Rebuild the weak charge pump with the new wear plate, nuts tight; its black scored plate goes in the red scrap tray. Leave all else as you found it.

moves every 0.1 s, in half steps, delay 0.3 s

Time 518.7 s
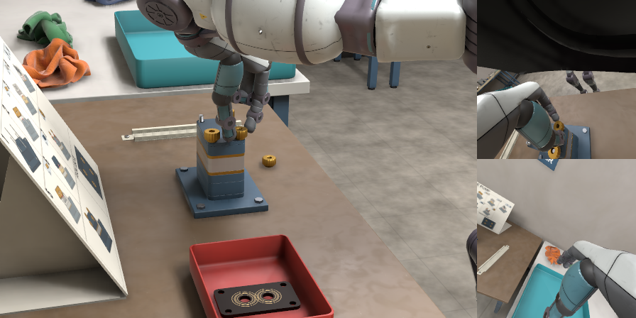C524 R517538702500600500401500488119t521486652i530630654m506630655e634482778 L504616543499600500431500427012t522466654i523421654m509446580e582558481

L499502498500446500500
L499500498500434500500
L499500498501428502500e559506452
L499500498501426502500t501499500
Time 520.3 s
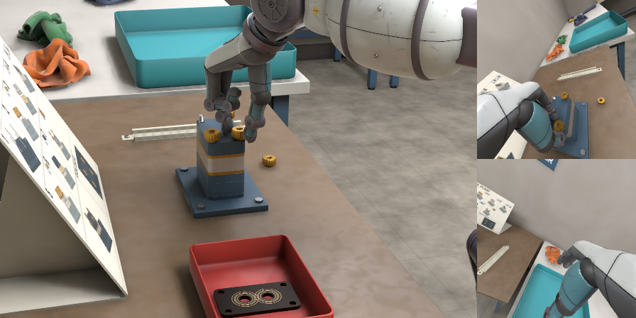C524 R517538702500600500401500488119t521486652i530630654m506630655e634482778 L503616542501600500577499437013t522467653i523420655m508446590e614559458

L502502499498506501500t500492499i500505498m500500498
L500502500498536501500t501486497i502511496m500501496
L498500501500558500500t501484496i503516495
L498500501500568500500m500500496e480470498
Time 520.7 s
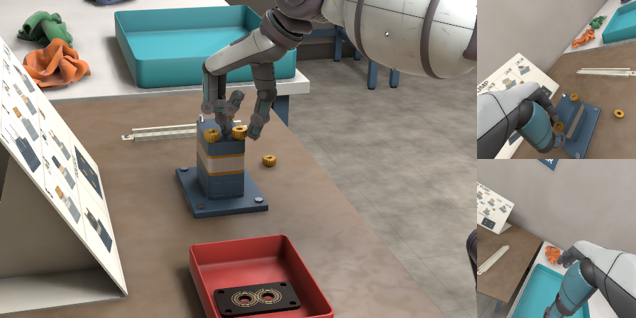C524 R517539702500600500401500488119t521486652i530630654m506630655e634482778 L504616542500600500594500466011t522466653i524423655m508445593e616561458

L498498501502572499500i502516495m501500496
L500498503502566499500m501500496
L500498503502552499500m500500496
L500498503502532499500t497485496m500500496
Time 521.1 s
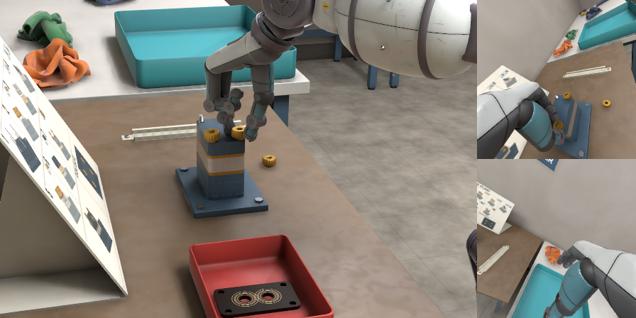C524 R517538702500600500401500488119t521486652i530630654m506630655e634482778 L504616542499600499573500431008t523463653i524424655m508446588e613556458

hold
L500500500499504498500t496485496m500500496
hold
hold
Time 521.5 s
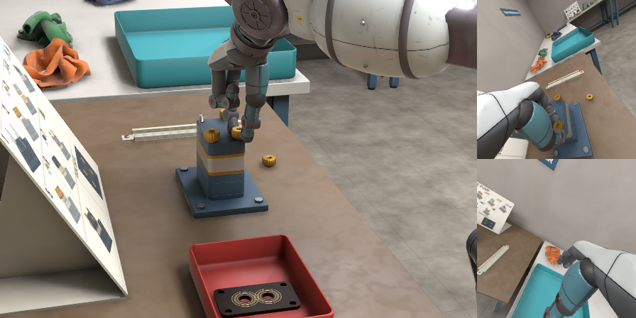C524 R517539702500600500401500488119t521486652i530630654m506630655e633482778 L503616542499600500549500413008t525464653i524424654m509445583e610557459

Lt495485496m500499499
hold
hold
Lt497491497i502510497
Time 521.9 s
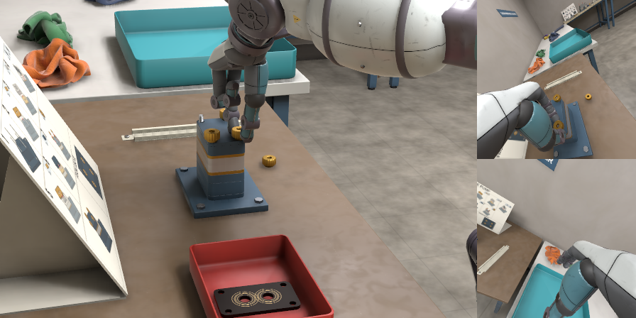C524 R517538702500600500401500488119t521486652i530630654m506630655e634482778 L503616542500600499548499412008t525464653i524424654m509445579e609557460

L498498501t499499500i500502500
Lt500501500i500499500
hold
Lt500500499i500499500
Lt500500499i500499500
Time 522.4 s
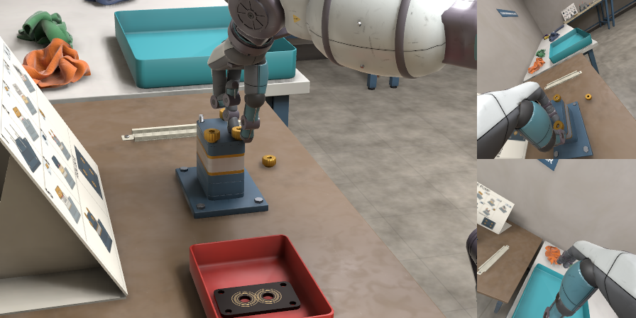C524 R517538702500600500401500488119t521486652i530630654m506630655e634482778 L503616543500600499548499412011t525466653i523423655m509445579e609557460

Lt500503500i500497500
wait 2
Lt498500500i499497500m500501506
Lt497499500m500502509
Lm500502509
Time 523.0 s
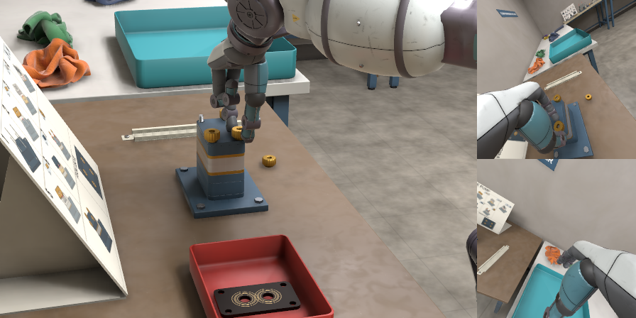C524 R517538702500600500401500488119t521486652i530630654m506630655e634482778 L503616543500600499548499412015t525468653i524420655m509445579e609557460

Li500499500m500502505
Lm500500503
Lt499500500m500499502
L500496500t499501500i500498500m500499502
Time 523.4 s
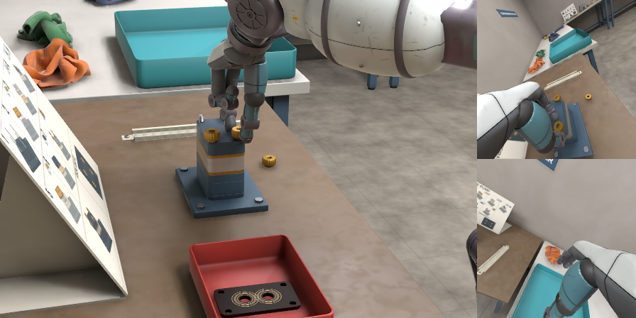C524 R517538702500600500401500488119t521486652i530630654m506630655e634482778 L503616543500600499548499412015t522468653i523417655m509447588e609557460

L500484500m500499502
L502470503500496500500m499499502
L506456511500486500500e504478489
L512462529500476500500e504480489
L521484560500472500500
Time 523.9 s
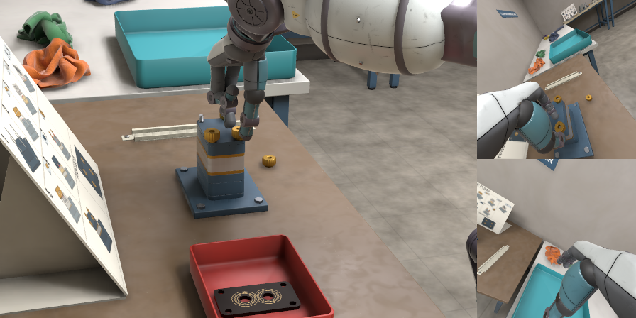C524 R517538702500600500401500488119t521486652i530630654m506630655e634482778 L503613543500600499549499413017t521468653i523415655m509446592e609555460

L531508585500470500500
L535512597501470502500
L533514598501472502500
L534530593501472502500
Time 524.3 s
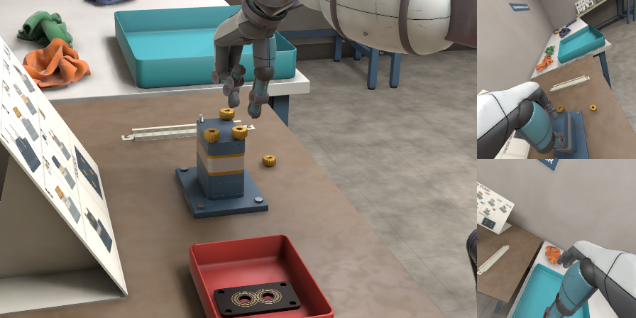C524 R517538702500600500401500488119t521486652i530630654m506630655e634482778 L508609553501600499564499423018t521468653i523415655m508446592e608555459

L530552578500472500500
L520574555500470500500
L511584534500470500500
L508580519500472503500e511552527
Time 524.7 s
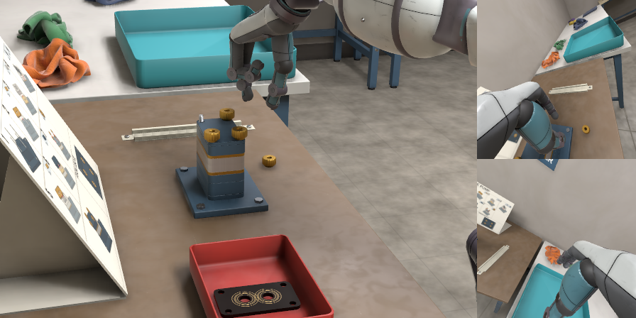C524 R517539702500600500401500488119t521486652i530630654m506630655e633482778 L514615572500600500578499438018t521468653i523415655m508446592e605563465

L504564512500472503500e510544523
L503544508498472501500
L504530505500478500500
L501512502498486501500
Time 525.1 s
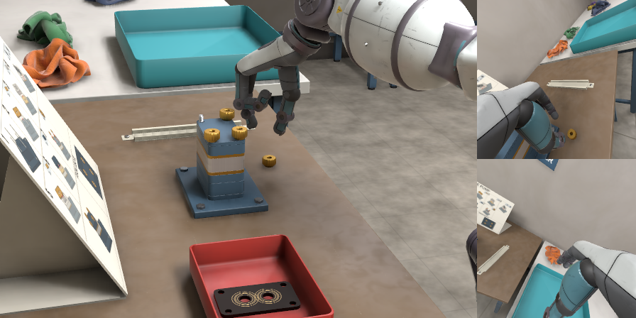C524 R517538702500600500401500488119t521486652i530630654m506630655e634482778 L516629577500600500588500453018t521468653i523415655m508446592e606572470

hold
L500504500
L500502500500500500500
hold
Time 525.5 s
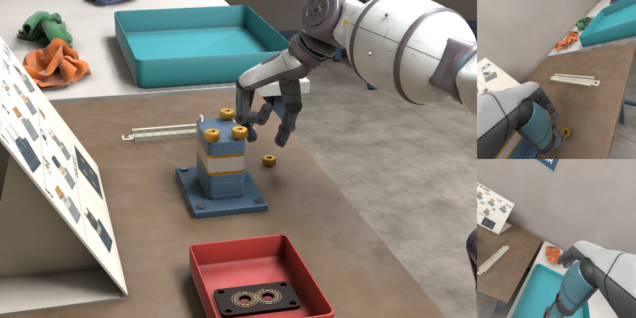C524 R517538702500600500401500488119t521486652i530630654m506630655e634482778 L517634578500600500594500466018t521468653i523415655m508446592e607579474

hold
L500508500
L502520499
L502532499
L502538499t500498500i500502500
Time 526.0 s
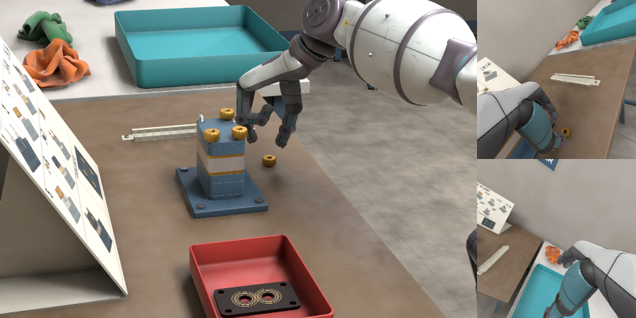C524 R517538702500600500401500488119t521486652i530630654m506630655e634482778 L517635578500600500594500466018t521468653i523415655m508446592e607579474

L504536499t500495500i500505500
L504530499i500505500
L503518500t500496500i500505500
L501512502t500502500i501505500
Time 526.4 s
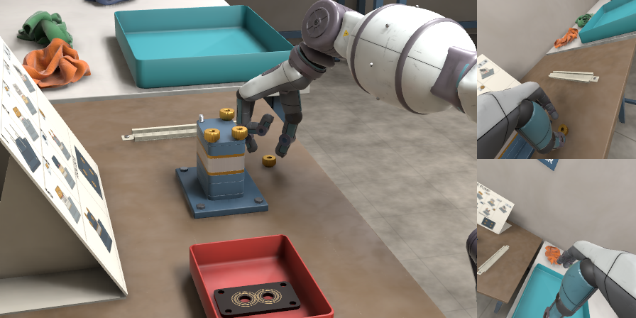C524 R517538702500600500401500488119t521486652i530630654m506630655e634482778 L517640578500600500594499466017t521468653i523415655m508446592e608581474

Li501505500
Lt500502500i501506500
Li501506500
Lt500499500i500503499
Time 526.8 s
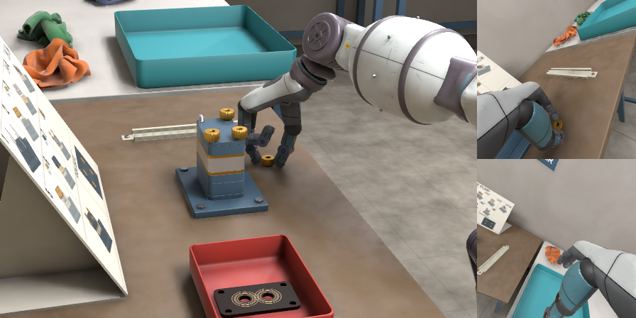C524 R517538702500600500401500488119t521486652i530630654m506630655e634482778 L517644578500600500594500466012t521466653i524421655m508446593e610583475

Lt501493498i501508497m500500499
Lt501486497i502513496m501501496
Lt502483496i503516495
Lt501484496m500500496
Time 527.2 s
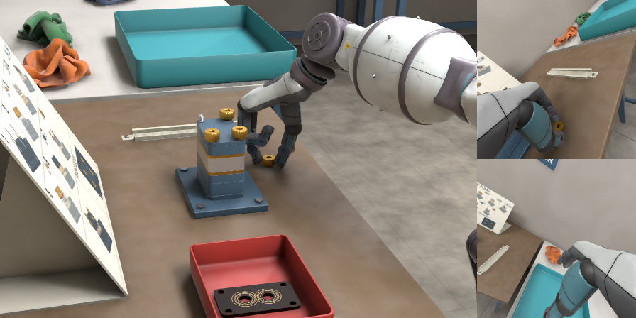C524 R517539702500600500401500488119t521486652i530630654m506630655e633482778 L517644578500600500594500466010t521466653i524424655m508446592e610583475

Li502517495m500500496
L502498499m500500496
L502488499m500500496
L500472500
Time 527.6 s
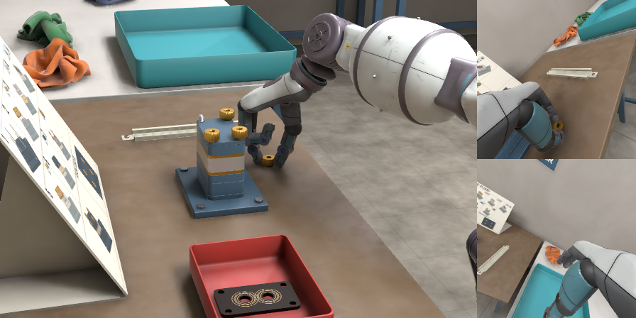C524 R517539702500600500401500488119t521486652i530630654m506630655e634482778 L517644578500600500594500466008t521464653i524425655m509446588e610583475

L498454501m500500496e488478491
L499440498e484470489
L495426496e483468488
L491414495t503484496i503516494m500499498e479464489
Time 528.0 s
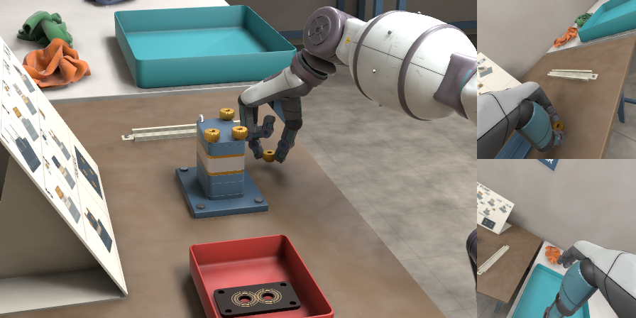C524 R517538702500600500401500488119t521486652i530630654m506630655e634482778 L517640578500600500594500466008t521464653i524425655m509446583e609582474

L481404489e475460487
L466406479e471456489
L450422468e473458491
L428448457e476464496
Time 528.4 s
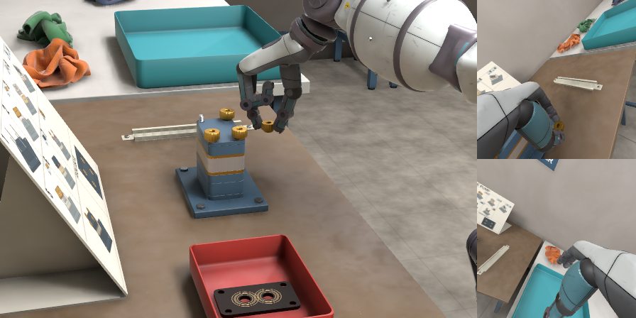C524 R517538702500600500401500488119t521486652i530630654m506630655e634482778 L516625577500600500594500466008t521464653i524425655m509445580e606576472

L418478450e480476500
L421496450e482484503
L430500456
L443500466
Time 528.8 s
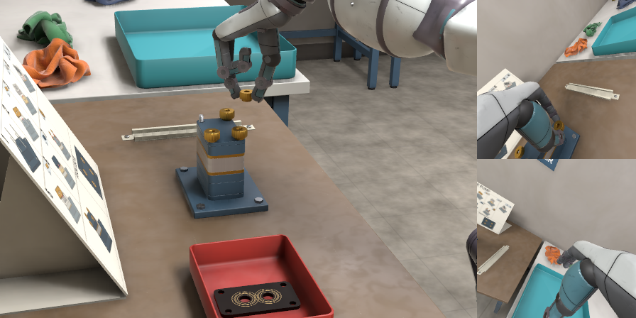C524 R517538702500600500401500488119t521486652i530630654m506630655e634482778 L502611569500600500594499466009t521464653i524425655m509445579e600566471

L458502472
L474506482
L487506490
L496506498
